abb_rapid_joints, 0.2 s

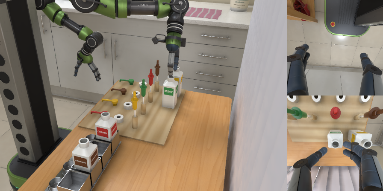R joints -23 45 44 -38 -100 -75, 670 -38 936, 0 0 -100, -10 100 0, 39, tips 0 -29 145, 12 28 146, -12 27 146. L joints 1 -33 96 0 -103 -1, 122 222 696, 0 0 -100, -100 0 0, 126, tips 0 75 145, 12 -74 147, -12 -74 147. Torso joints 702. Base. Camera 871 -1015 1394, -27 82 -50, 95 31 1
T_ROB_R: MoveAbsJ [-23.5,45.1,43.6,-38.4,-100.2,-75.1], vmax, fine, tool0;
T_ROB_R: g_MoveTo 39.3;
T_ROB_R: Set_thumb [0.0,-28.7,145.1];
T_ROB_R: Set_index [11.5,28.0,146.3];
T_ROB_R: Set_middle [-11.5,27.5,146.3];
T_ROB_L: MoveAbsJ [0.6,-33.4,96.1,-0.4,-102.7,-0.5], vmax, fine, tool0;
T_ROB_L: g_MoveTo 126.1;
T_ROB_L: Set_thumb [0.0,75.2,145.4];
T_ROB_L: Set_index [11.5,-74.1,146.5];
T_ROB_L: Set_middle [-11.5,-74.1,146.5];
Set_torso [702.2];
Set_base [0.0,0.0,0.0];

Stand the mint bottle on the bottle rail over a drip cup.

T_ROB_R: MoveAbsJ [-23.4,45.6,41.4,-38.2,-99.2,-73.8], vmax, fine, tool0;
T_ROB_R: g_MoveTo 39.5;
T_ROB_R: Set_thumb [0.0,-28.8,145.1];
T_ROB_R: Set_index [11.5,28.1,146.2];
T_ROB_R: Set_middle [-11.5,27.6,146.3];
Set_base [0.1,0.0,0.0];
